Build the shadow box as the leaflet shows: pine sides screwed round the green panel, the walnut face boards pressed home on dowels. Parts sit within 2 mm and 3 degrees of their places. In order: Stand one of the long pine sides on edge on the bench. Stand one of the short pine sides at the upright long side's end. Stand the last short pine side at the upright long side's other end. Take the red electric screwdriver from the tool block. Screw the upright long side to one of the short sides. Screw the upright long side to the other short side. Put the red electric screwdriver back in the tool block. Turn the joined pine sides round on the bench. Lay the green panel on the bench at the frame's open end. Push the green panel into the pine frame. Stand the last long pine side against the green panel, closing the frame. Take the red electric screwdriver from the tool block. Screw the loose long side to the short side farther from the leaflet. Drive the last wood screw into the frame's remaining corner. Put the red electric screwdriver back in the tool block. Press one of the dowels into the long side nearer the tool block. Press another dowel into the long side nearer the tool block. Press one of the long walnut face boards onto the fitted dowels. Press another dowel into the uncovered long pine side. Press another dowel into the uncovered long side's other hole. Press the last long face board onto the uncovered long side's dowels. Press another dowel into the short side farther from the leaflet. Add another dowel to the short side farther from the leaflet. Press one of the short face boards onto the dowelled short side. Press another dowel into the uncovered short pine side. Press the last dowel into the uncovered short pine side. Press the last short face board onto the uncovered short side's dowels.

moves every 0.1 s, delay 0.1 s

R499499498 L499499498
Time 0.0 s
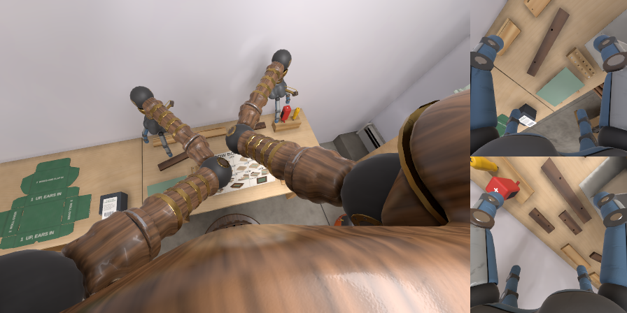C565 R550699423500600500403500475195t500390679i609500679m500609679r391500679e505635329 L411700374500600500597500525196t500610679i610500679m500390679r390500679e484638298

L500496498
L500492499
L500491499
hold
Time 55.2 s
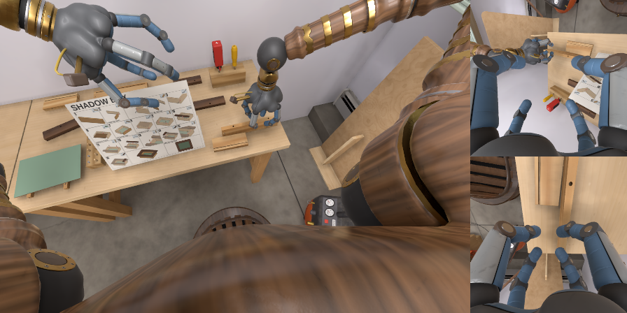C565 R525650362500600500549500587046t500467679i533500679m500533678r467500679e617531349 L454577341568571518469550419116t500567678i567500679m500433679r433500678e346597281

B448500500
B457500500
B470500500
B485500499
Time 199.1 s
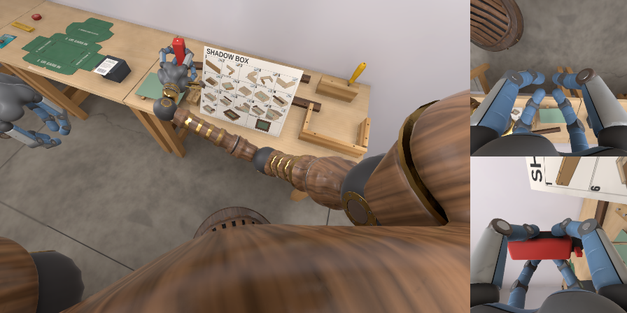C565 R445626425508502600426567505046t500463677i530491675m490529673r466506675e531655318 L375604317500600500410500457028t500523679i523500679m500477678r476500679e328543224

R501492499t501529485
R501479499t501529485
R499466498502499499500t501529485
R494456497505497497500t501529485
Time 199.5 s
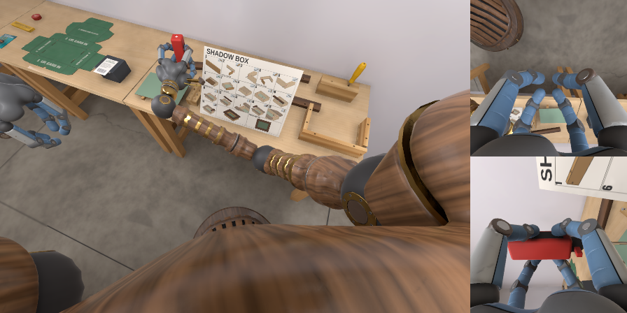C565 R444618425508500600426568506046t500463677i530491675m490529673r466506675e530654320 L375604317500600500410500457028t500523679i523500679m500477678r476500679e328543224

R489455496508495494500t501529485
R485461494511493492500t501529485
R482469494513492491500t501529485
R481473494514491491500t501529485
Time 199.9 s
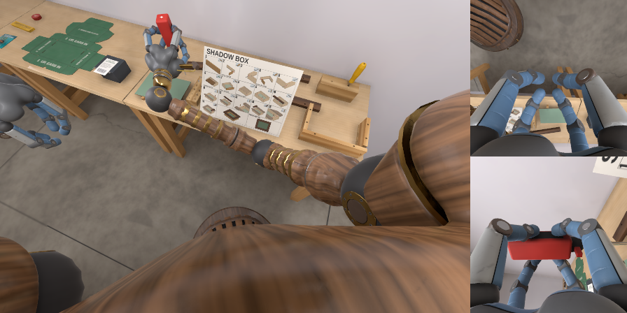C565 R438602423499488599433574508046t500463677i530491675m490529673r466506675e530651323 L375604317500600500410500457028t500523679i523500679m500477678r476500679e328543224

R481474494514491491500t501529485
R482474492514491491500t501529485
R482476492514491490500t501529485
R482479490514491490500t501529485e512494512
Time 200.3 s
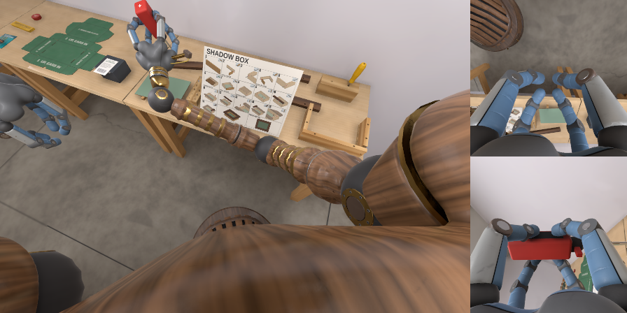C565 R427590420481467592444581517046t500463677i530491675m490529673r466506675e534650327 L375604317500600500410500457028t500523679i523500679m500477678r476500679e328543224

R482481489513491490500t501529485
R482482488513491490500t501529485
R482485487513492489500t501529485m508464475
R482488485513492489500t501529485
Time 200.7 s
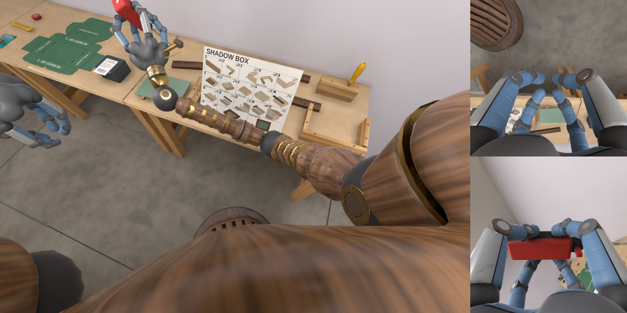C565 R417582415463454581455585528046t500463677i530491675m490529673r466506675e539647332 L375604317500600500410500457028t500523679i523500679m500477678r476500679e328543224

R482490484513492489500t501529485
R482492482513492489500t501529485
R483492482513493489500t501529485
R484492483513493488500t501529485
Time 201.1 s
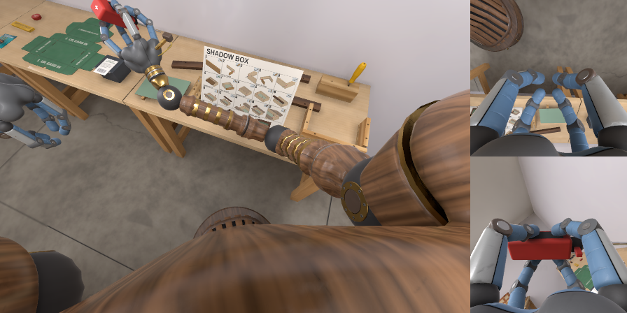C565 R409579408448448568465585538046t500463677i530491675m490529673r466506675e542645335 L375604317500600500410500457028t500523679i523500679m500477678r476500679e328543224

R486491484512492488500t501529485
R490488487512492488500t501529485e515481521
R494484489512492488500t501529485e518477524
R498480493512491488500t501529485e520473526
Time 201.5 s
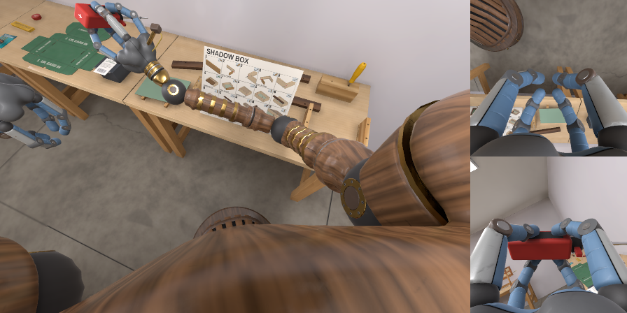C565 R402575401432448552476583551046t500463677i530491675m490529673r466506675e548639342 L375604317500600500410500457028t500523679i523500679m500477678r476500679e328543224

R503475497511490488500t501529485e523467529
R510469502511490488500t501529485e528459531
R517463507510490488500t501529485
R523459510509490487500t501529485
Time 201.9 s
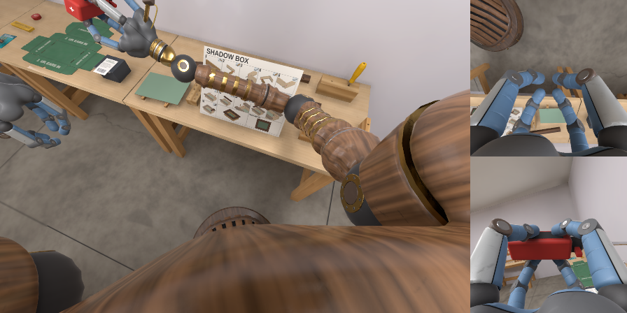C565 R404563400415456530483576563046t500463677i530491675m490529673r466506675e563620357 L375604317500600500410500457028t500523679i523500679m500477678r476500679e328543224

R528458511508490487500t501529485
R531461510508490486500t501529485
R533467508507491485500t501529485
R535472506506493484500t501529485
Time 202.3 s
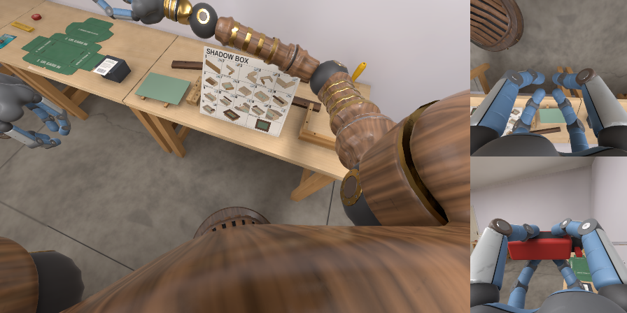C565 R416549404404474513490571569046t500463677i530491675m490529673r466506675e579596365 L374604317500600500410500457028t500523679i523500679m500477678r476500679e328543224

R537477503505494483500t501529485
R537483501504495483500t501529485
R536488499504495483500t501529485i464509476
R535493496504495482500t501529485
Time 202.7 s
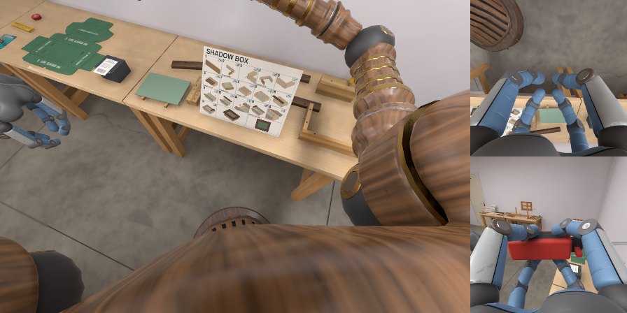C565 R431543404400499504502567574046t500463677i530491675m490529673r466506675e595574366 L374604317500600500410500457028t500523679i523500679m500477678r476500679e328543224

R533498494504495483500t501529485
R530503492505495483500t501529485
R526508489506494483500t501529485
R524512486507493484500t501529485
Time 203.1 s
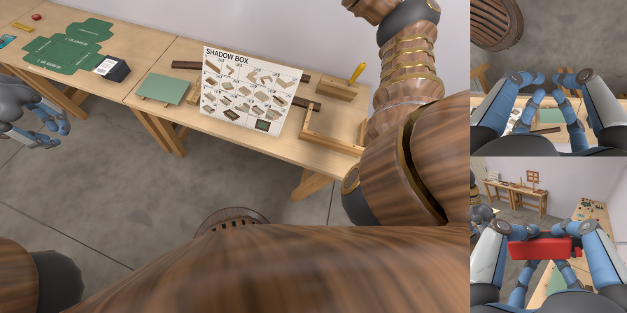C565 R444546401403525497513559579046t500463677i530491675m490529673r466506675e604559363 L374604317500600500410500457028t500523679i523500679m500477678r476500679e328543224

R521517484507493484500t501530485
R519520483507493485500t501530485m509465476
R517522481507492485500t501529484
R516525479507492485500t501529484
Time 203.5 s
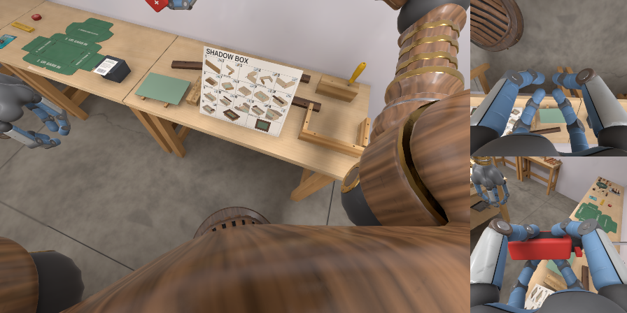C565 R452554394411545492517548586045t500464677i530491675m490529673r466506675e607553361 L374604317500600500410500457028t500523679i523500679m500477678r476500679e328543224

R516526479507491485500t501529484
R517526480507491485500t501529485
R519525481507491484500t501529485e498480498
R521524482507492484500t501529485e498477497
